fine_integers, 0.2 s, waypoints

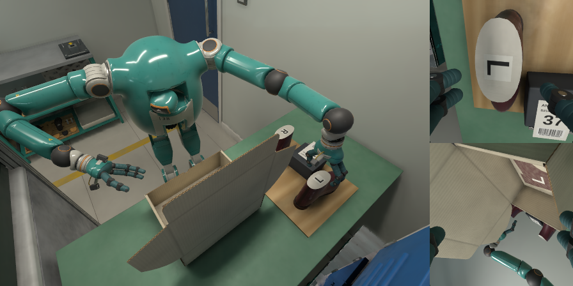R 432 -224 207, 58 76 -30, -72 30 -62, 122, tips 0 -70 145, 12 69 147, -12 69 147. L 662 385 181, 11 11 -99, -98 -17 -13, 83, tips 0 51 146, 12 -50 147, -12 -50 147. Base. Camera 886 -110 808, -61 25 -75, 41 91 -3
43175,-22358,20719,-13678,12927,1415,12189,0,-7007,14543,1152,6892,14656,-1152,6892,14656,66157,38456,18098,-22862,19115,-213,8334,0,5066,14585,1151,-4978,14651,-1152,-4978,14651,0,0,0

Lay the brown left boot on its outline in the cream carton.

43151,-22317,20751,-13857,12855,1396,12138,0,-7000,14583,1152,6865,14717,-1151,6865,14717,66728,39040,13602,-22840,19219,-357,5740,0,3866,14585,1151,-3441,14651,-1151,-3441,14651,-68,44,3
